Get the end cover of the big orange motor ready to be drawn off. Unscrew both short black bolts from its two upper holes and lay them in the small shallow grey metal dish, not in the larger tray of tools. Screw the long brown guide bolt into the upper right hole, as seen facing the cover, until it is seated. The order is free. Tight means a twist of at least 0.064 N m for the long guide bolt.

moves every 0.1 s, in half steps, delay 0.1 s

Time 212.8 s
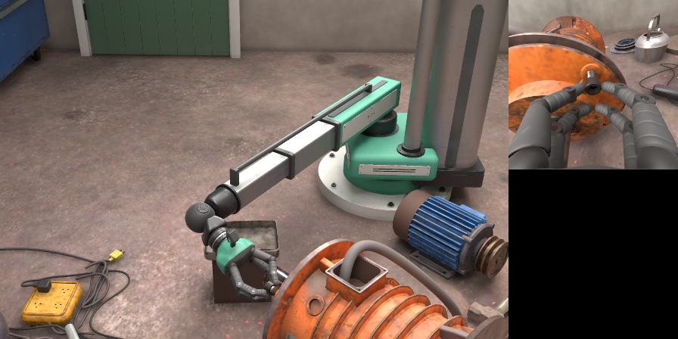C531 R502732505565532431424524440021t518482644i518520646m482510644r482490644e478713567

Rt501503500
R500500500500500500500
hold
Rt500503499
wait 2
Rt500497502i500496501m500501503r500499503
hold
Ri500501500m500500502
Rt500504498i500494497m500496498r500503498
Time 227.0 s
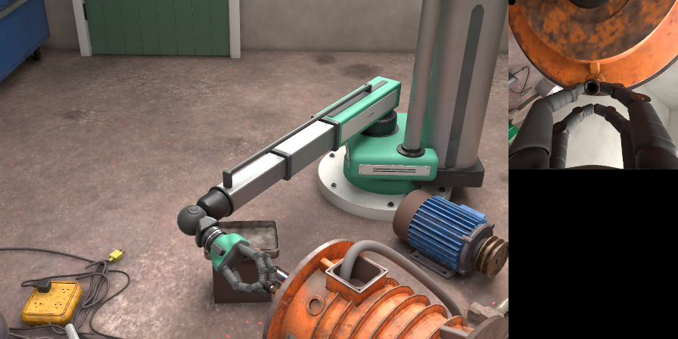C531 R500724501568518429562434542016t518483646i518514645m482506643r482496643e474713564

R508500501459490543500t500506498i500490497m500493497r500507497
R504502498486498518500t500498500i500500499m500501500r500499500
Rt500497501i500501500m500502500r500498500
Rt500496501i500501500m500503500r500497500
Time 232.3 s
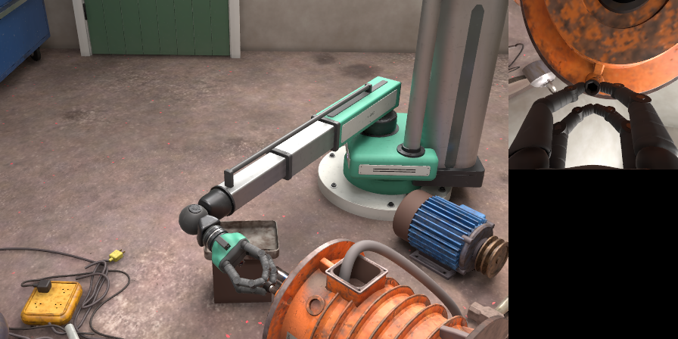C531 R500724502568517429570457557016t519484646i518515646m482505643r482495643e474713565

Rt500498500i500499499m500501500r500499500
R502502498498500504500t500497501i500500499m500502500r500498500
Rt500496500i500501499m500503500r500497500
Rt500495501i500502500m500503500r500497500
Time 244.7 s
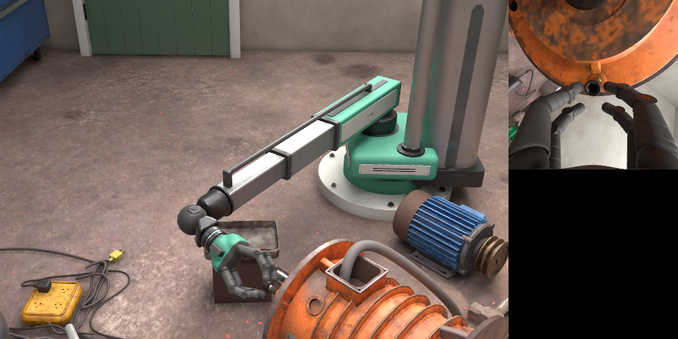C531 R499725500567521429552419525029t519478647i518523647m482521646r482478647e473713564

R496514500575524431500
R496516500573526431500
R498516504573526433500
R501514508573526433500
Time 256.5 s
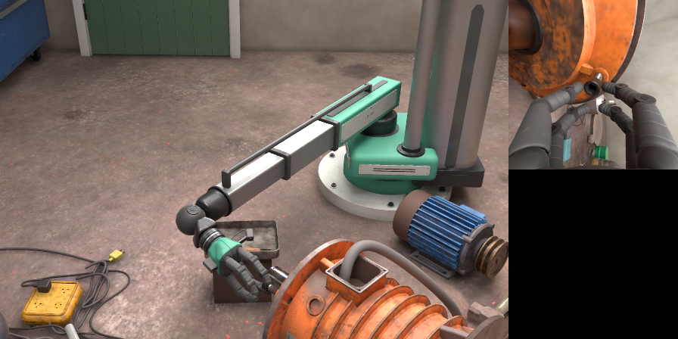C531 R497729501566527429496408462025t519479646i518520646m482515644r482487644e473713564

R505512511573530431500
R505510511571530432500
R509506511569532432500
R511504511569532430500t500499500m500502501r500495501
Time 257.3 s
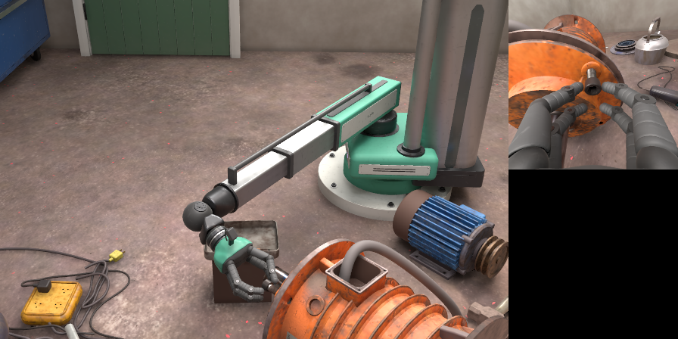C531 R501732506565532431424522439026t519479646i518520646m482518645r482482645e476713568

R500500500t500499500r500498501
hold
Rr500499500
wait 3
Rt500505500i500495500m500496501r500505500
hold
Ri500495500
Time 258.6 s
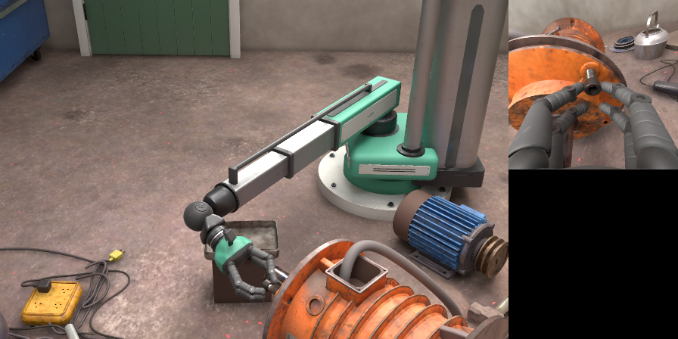C531 R501732506565532430424525441021t518480647i518517647m482515647r482485646e477713568

Rt500507498i500490497m500492497r500506498
Rt500516494i500476490m500481490r500519491
Rt500524489i500465481m500471483r500528483
R498500498484492516500t500525488i500464479m500474483r500526483
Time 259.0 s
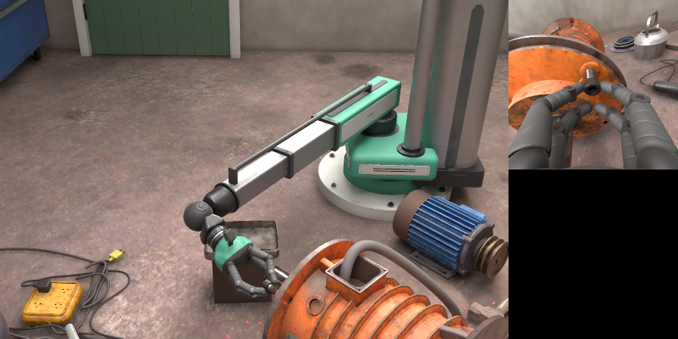C531 R501732506565532430424525441018t519481647i518516647m482506644r482493644e477713568

R493500493457478545500t499525488i500464479m500475484r500526484
R489500489439470563500
R489496489431468570500
R491494489429468570500
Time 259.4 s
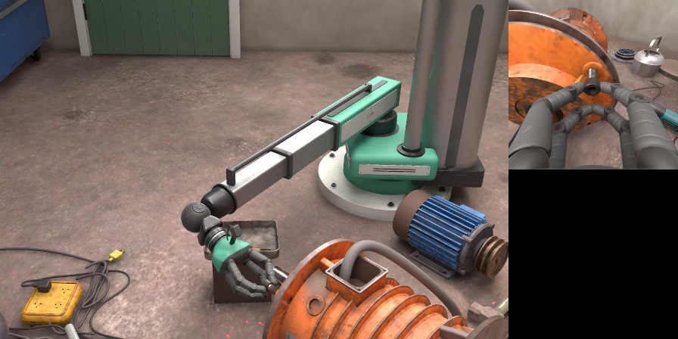C531 R499732504565532431431486429016t519482646i518514646m482504643r482494643e475713566

R495494491429468568500
R497492490429468568500
R499492492427468571500i500466481
R499490494427470571500
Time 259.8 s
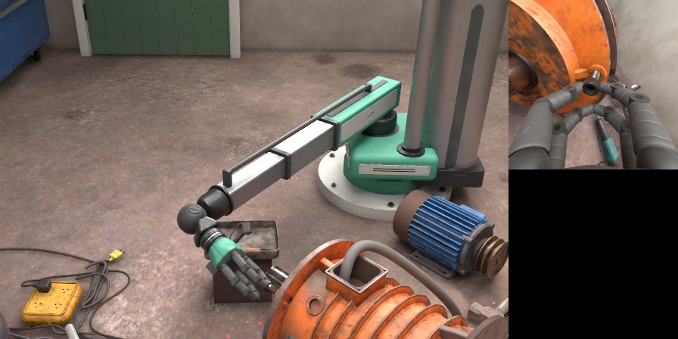C531 R497730502565528429471423443017t519481647i518514646m482504643r482494643e473713565

R502490496427472569500
R502490498427474571500
R504490500425476571500
R504492502425478571500
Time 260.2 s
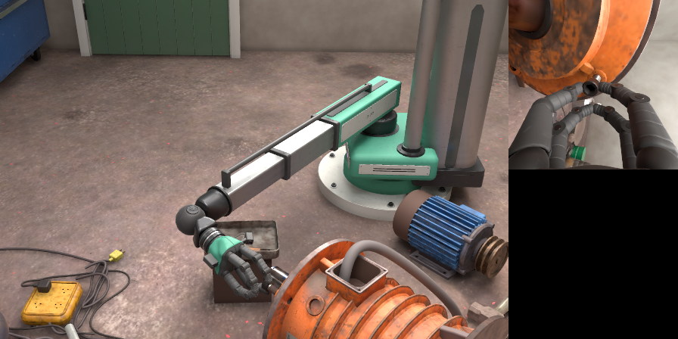C531 R498727501566522429525404493017t519481647i518514646m482504643r482494643e472713564

R506492503425478571500
R507494505426480573500
R509496507426482573500
R507498505444486557500t500513495i500481492m500487493r500514493
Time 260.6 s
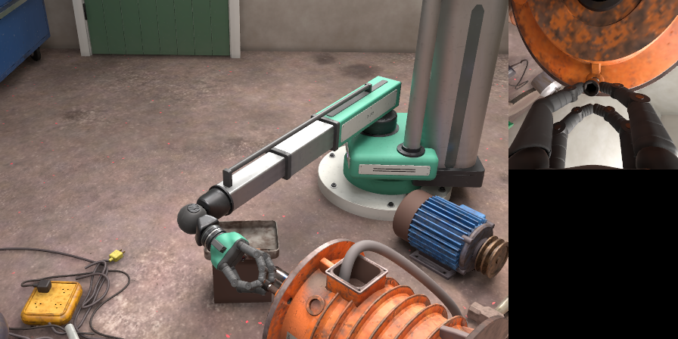C531 R499724502567518428566441547016t518482646i518515646m482504643r482494643e474713565

R502500502473494527500t500499500i500499500m500499500r500501500
Rt500498500i500500499m500501500r500499500
Rt500496500i500501499m500502500r500498500
Rt500496500i500502499m500503499r500497499
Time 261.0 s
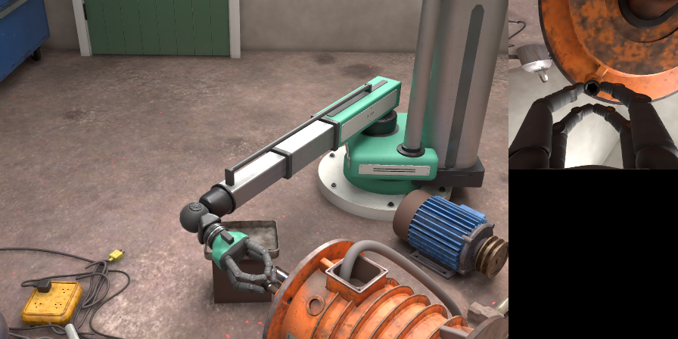C531 R500723503567517428573473562020t519481646i518517647m482506644r482493644e475713567

Rt500495501i500503500m500510501r500491501
Rt500499500i500504500m500512502r500489502
Rm500512503r500489502
R498502498516504484500i500502500m500508502r500493502
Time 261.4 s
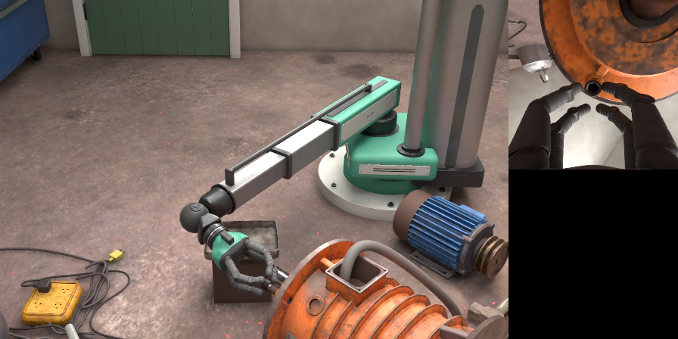C531 R500724503567517428574473562028t519477647i518520646m482513644r482486645e475713566

R493504493545512455500r500496501
R491508491565516436500
R489510493571520432500r500498500
R491512495573522431500
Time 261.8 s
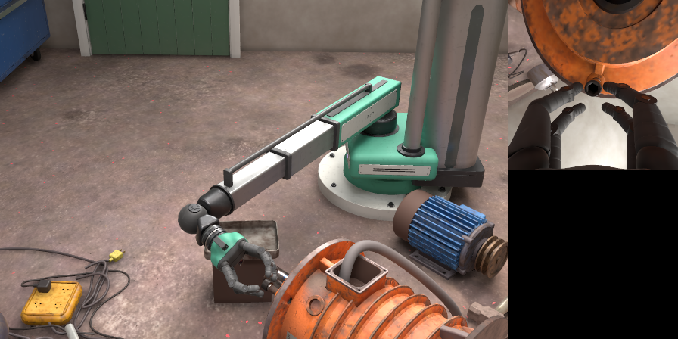C531 R499725502567519428564437544029t518478646i518522646m482521646r482479646e473713565

R494514497575522431500m500501500
R496514498575522431500
R496514502573524433500
R498516504573526433500
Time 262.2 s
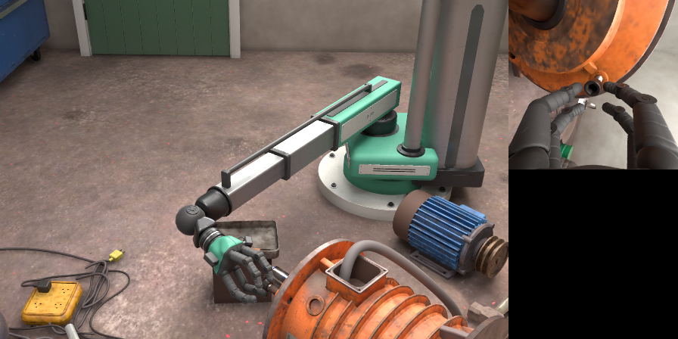C531 R497727501566524429523403489029t519478646i518522646m482522646r482478646e472713564

R501514506573528431500
R503512510573530431500
R505512511573530431500
R507510511571530432500
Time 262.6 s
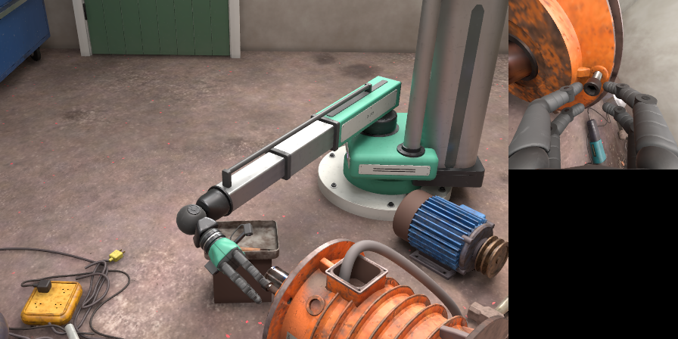C531 R497731502565529430468426440029t518478646i518522646m482522646r482478646e473713565

R509506511569532432500
R511504511569532430500
R511502513569532430500
R509500509552524446500t500504500i500495500m500496500r500504500
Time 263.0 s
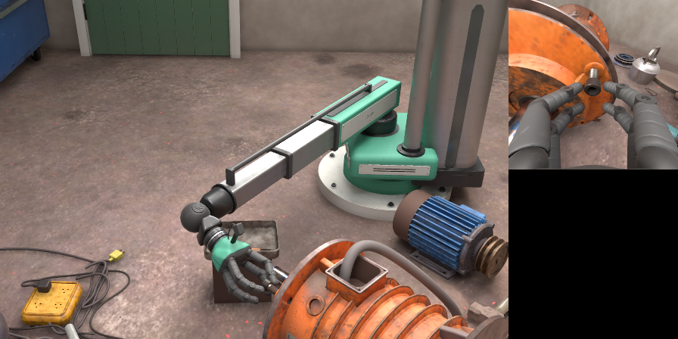C531 R499732505565531431429491430029t519478646i518522646m482522646r482478646e475713567

R504500504523512473500
R500500500505504493500t500504500r500504500
Rt500499500i500495500m500496500r500504500
Ri500495500m500496500r500504500
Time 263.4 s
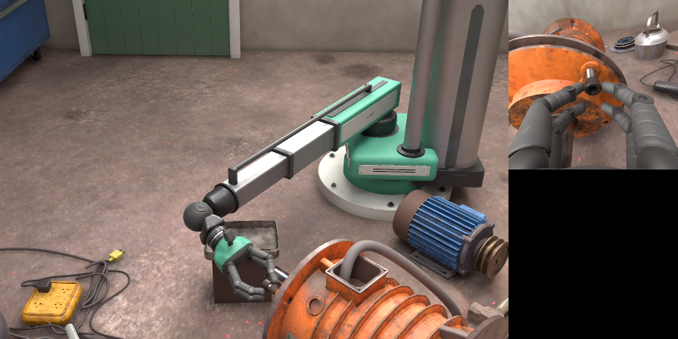C531 R501732506565531430424526440022t519480646i518518646m482519646r482481646e476713568

Ri500498500r500504500
Ri500501500m500496500r500504500
Rm500496500r500504500
Rm500496500r500504500
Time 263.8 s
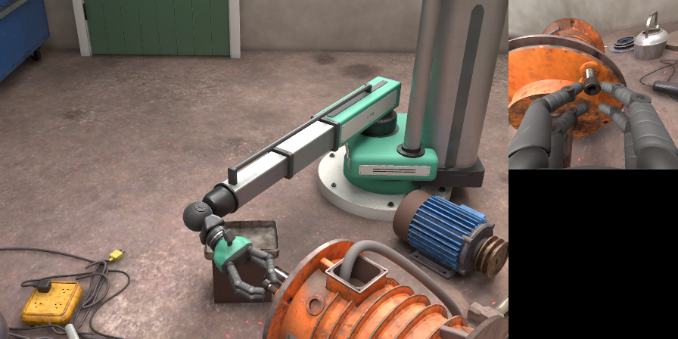C531 R500732506565531430424525440022t519479646i518517647m482515646r482485646e476713568

Rt500504499i500493498m500496499r500505499
Rt500514495i500479491m500483492r500517492
Rt500522491i500467483m500472484r500528484
R498500498486492516500t500524489i500465480m500472482r500528482
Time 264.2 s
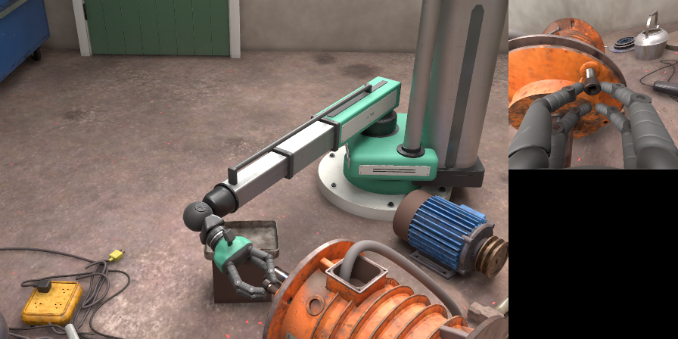C531 R500732506565531430424525440019t519481646i518516646m482508645r482492645e476713568

R493500493459480545500t500524489i500465480m500474484
R489498489439470565500r500525484
R489494489431468570500m500475485
R491492489429468570500
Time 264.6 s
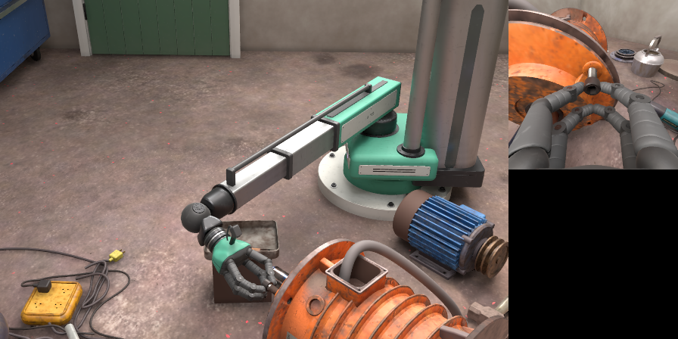C531 R499733504565531431431486429017t519482646i518515646m482505643r482495643e475713567

R495490491429468570500t499525488i500467482
R497490492429468570500
R499490494429468568500
R502490496427470569500i500468484
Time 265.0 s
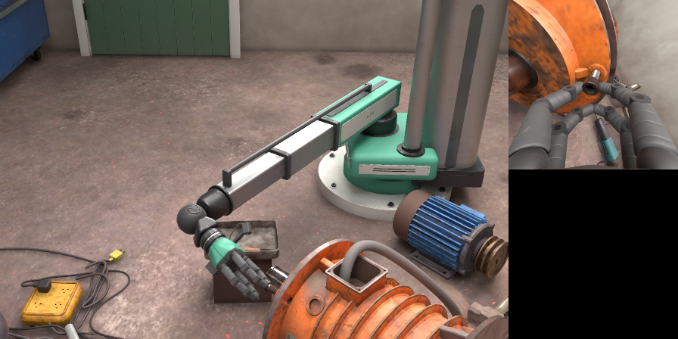C531 R497730502565528429471423443017t519481647i518513645m482505643r482495643e473713565

R504490496425472571500
R504490498425474571500
R506490499425476571500
R508492501427478571500
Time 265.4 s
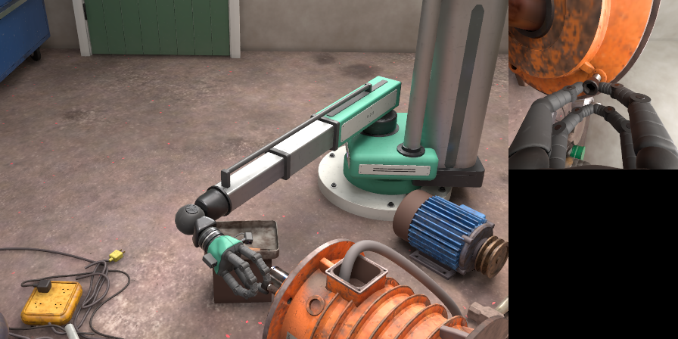C531 R497726501566522429526404494016t519481646i518513644m482505643r482495643e472713564

R508494503427478571500
R511494505426480573500
R511496507426482573500
R509498505444486557500t500513495i500482493m500487493r500513493
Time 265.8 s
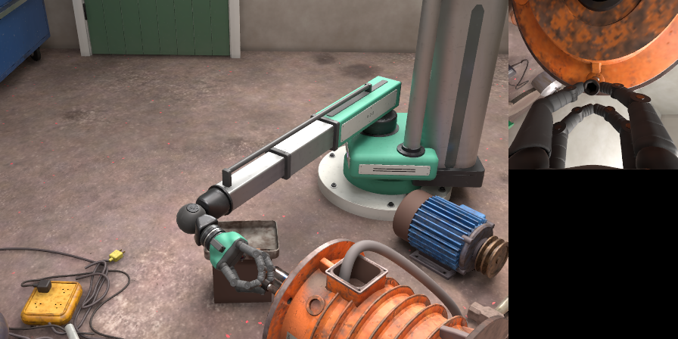C531 R499724502567518428566441547016t519482646i518514645m482505643r482495643e473713566

R504502502473494527500t500499500i500499499m500499500r500501500
R502502498t500498500i500500499m500501500r500499500
Rt500496500i500501499m500502500r500498500
Rt500496500i500502499m500503499r500497499
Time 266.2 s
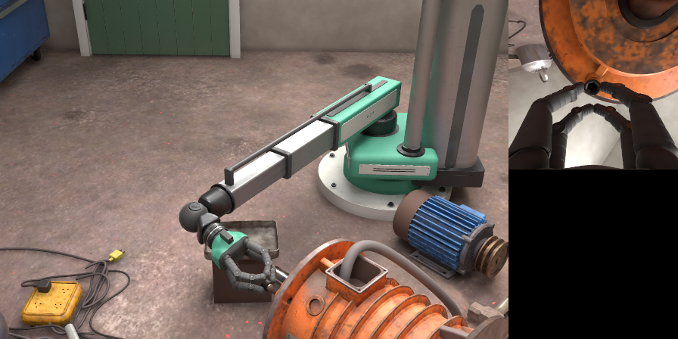C531 R500723503567517428573473563020t519481646i518517646m482506644r482493644e474713567

Rt500496501i500502500m500503500r500497500
Rt500499500m500503500
Rt500501500
R498502498516504484500r500499500
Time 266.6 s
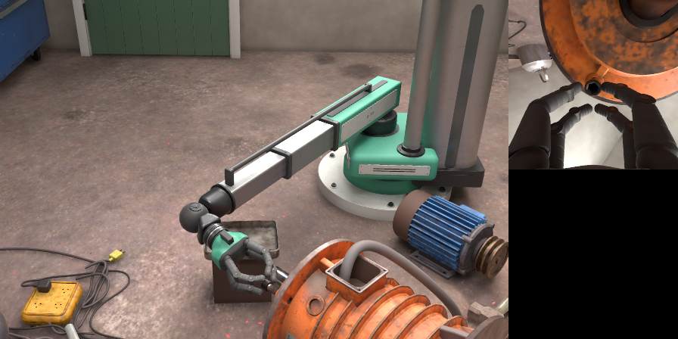C531 R500723503567517428574474562027t519477646i518520646m482509643r482491643e474713566

R493506495545512455500
R489508493565516436500
R489510493573520431500
R491512493573522431500
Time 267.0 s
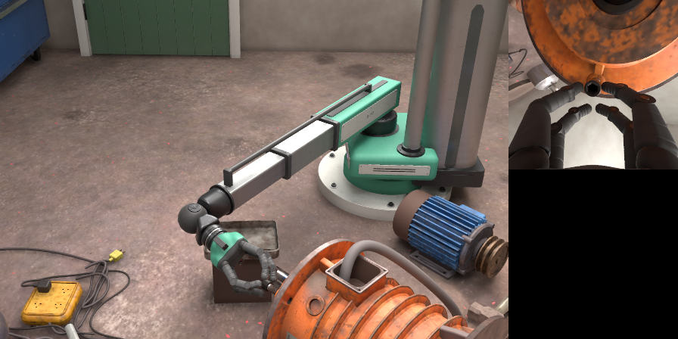C531 R499724502567519428564437544025t519479646i518520646m482511644r482490644e473713565

R494514497573522431500
R494514499575522431500
R496516502575524431500
R498516504573526433500
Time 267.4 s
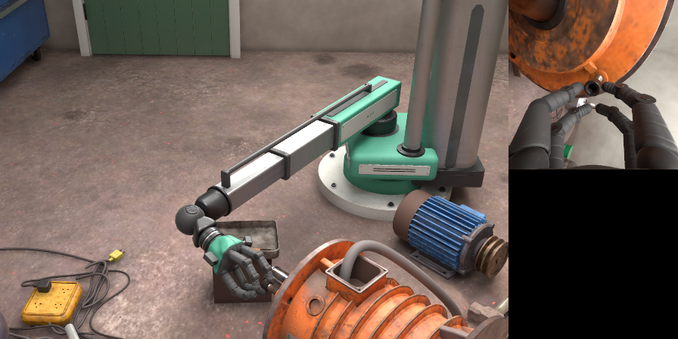C531 R497727501566524429523403489026t519479646i518520646m482511644r482490644e472713564

R501514506573528433500
R505514508573530433500
R507512511571530432500
R508508513571530432500m500505501r500495501
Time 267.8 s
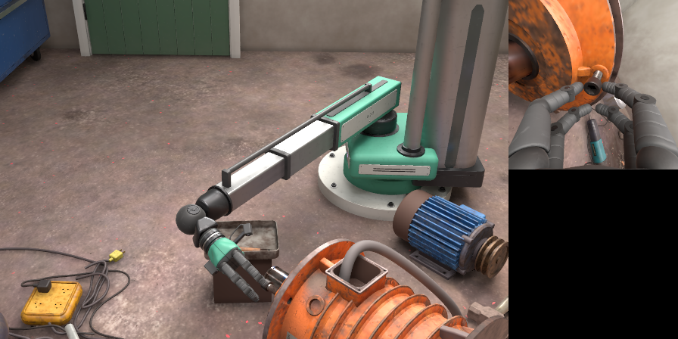C531 R497731502565529430469426440026t519479646i518520646m482511644r482490644e473713565

R507506511571532432500
R511502511569532430500
R511502513566532428500i500501500m500505501r500494501
R509500509552524446500m500506502r500494502
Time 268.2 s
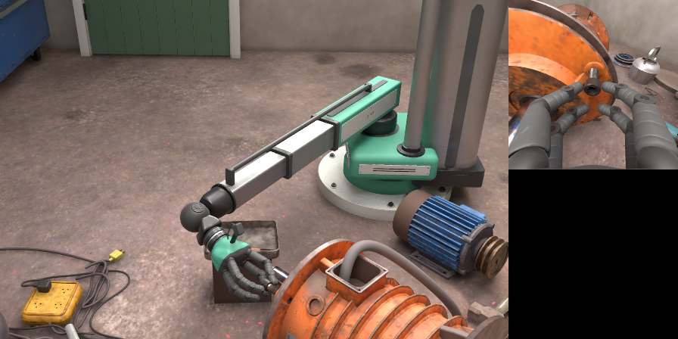C531 R499732505565532431429491430026t519479646i518520646m482515644r482486644e475713567

R504500504525512475500
Rt499499500m500504501r500496501
Ri500501501
hold
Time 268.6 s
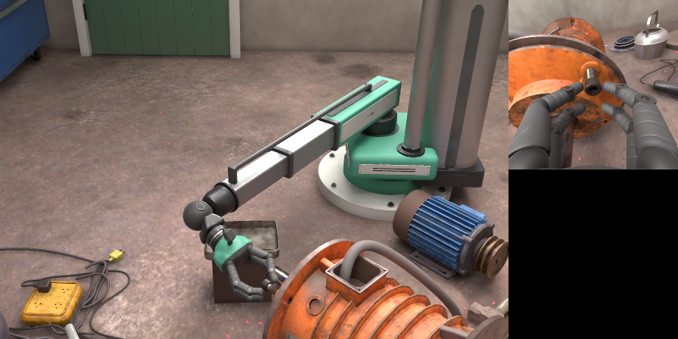C531 R500732506565532431424525440027t518478646i518521646m482521646r482479646e476713568

Rm500501500
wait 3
Rt500504501i500494500m500496501r500504501
hold
Rt500504500m500496500r500504500
Rt500501500i500494500m500494500r500506500
Ri500499500m500494500r500506500
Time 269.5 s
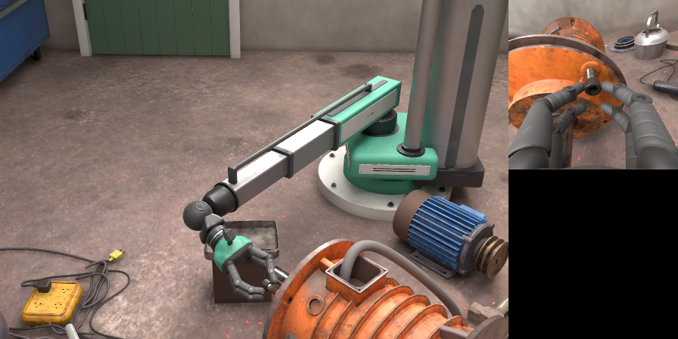C531 R500732506565532431424525440021t518480647i518518647m482518647r482482647e476713568

Ri500499499
Rt500502500i500497499
Rt500511496i500483493m500488494r500512494
Rt500520491i500471486m500476487r500524487
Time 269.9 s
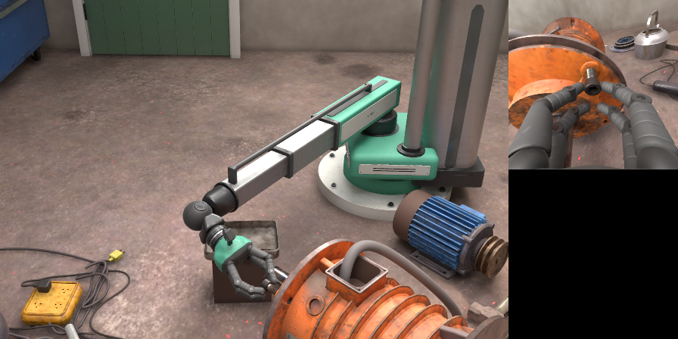C531 R500732506565532431424525440021t518480647i518518647m482513647r482487647e476713568

Rt500526487i500463479m500469481r500531481
R498500498484492516500m500475485r500525485
R491500493457480543500i500463479
R489500489439470563500r500524485
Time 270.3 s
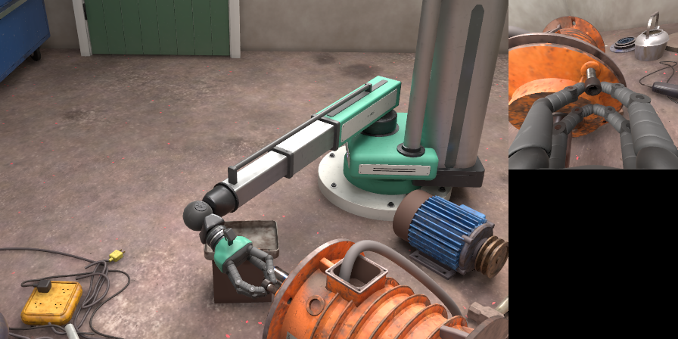C531 R500732506565532431424518438017t518483646i518516647m482505643r482495643e476713568

R489496489433468570500t500525488i500464480
R491492489429468570500
R497486490429466568500
R499486492427466567500
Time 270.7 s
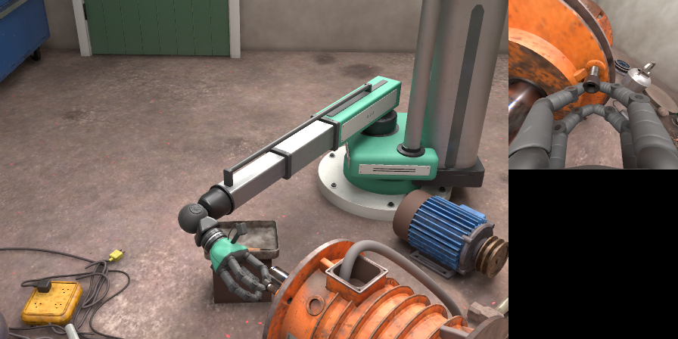C531 R497732503564532430448451430014t518484646i518514646m482505643r482495643e473713566

R504484496427468567500
R506484499427470567500
R510484501427470569500
R513486505427470569500
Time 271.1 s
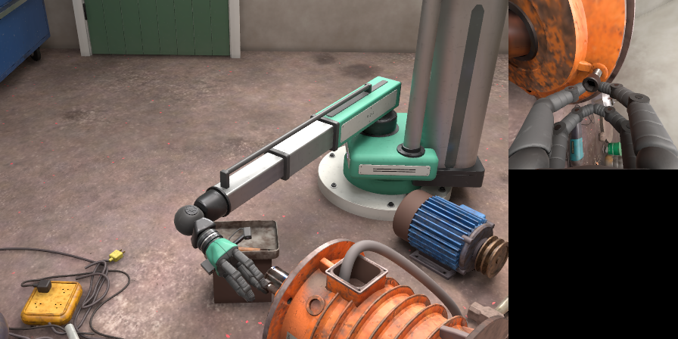C531 R496729501565526428499406465013t518484646i518513645m482505643r482495643e471713564

R515488506427472571500
R517492510426476573500
R517496512426478573500
R517500512428478572500
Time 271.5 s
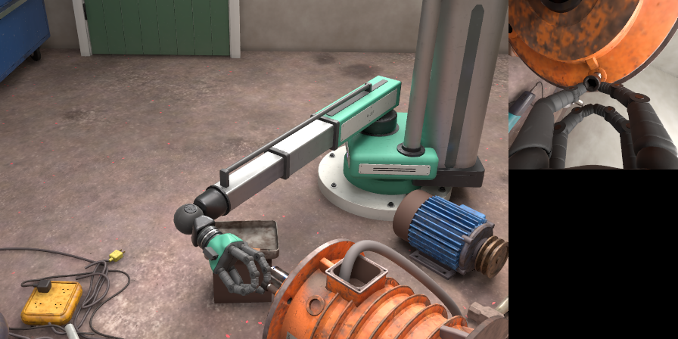C531 R497724501566520428549416522013t518485646i518514646m482505643r482495643e472712564

R517502512428478574500
R515506510446484558500t501511496i500480492m500487494r500513494
R511510505475492531500t500499501i500499500m500499500r500501500
Rt500498500i500500499m500501500r500499500
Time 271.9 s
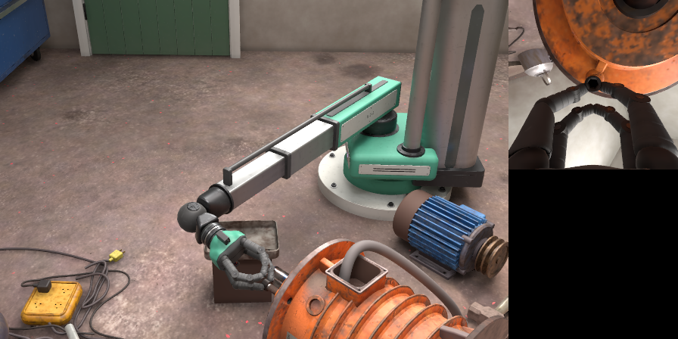C531 R499722503567516428573469561013t517487645i518516647m482505643r482495643e473713566

Rt500497500i500500499m500502500r500498500
Rt501497499i500500498m500503499r500497499
Rt501495500i500502499m500509501r500490501
Rt501494501i500503500m500511502r500489502
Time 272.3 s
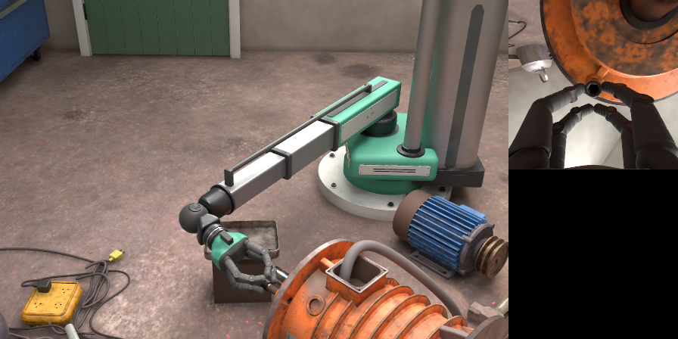C531 R500724503568517428573474563022t517482646i518520647m482508644r482492644e474713566

Rm500511503r500489503
Rt500500501m500508502r500493502
Rt500501500r500495501
R498500498516504484500
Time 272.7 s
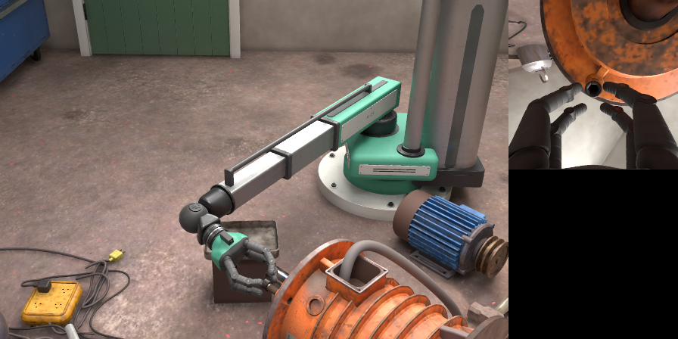C531 R500724503567517428573474563030t518476647i518522647m482519646r482481646e474713566

R493504495545512455500
R489508493567518436500m500501500
R489510493573520431500
R491510495573522431500
